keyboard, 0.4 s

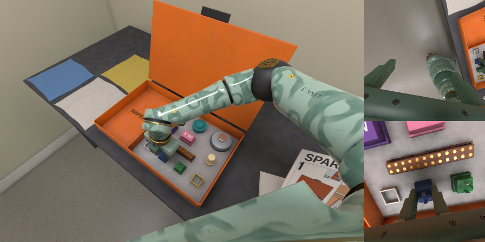R -65 582 267, 0 100 1, 81 1 -59, 27. L -462 217 193, 0 100 0, 96 0 30, 110. Base. Head -17 54. Camera 618, 0 81 58, 100 0 0

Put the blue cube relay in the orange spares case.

R> f6 x4
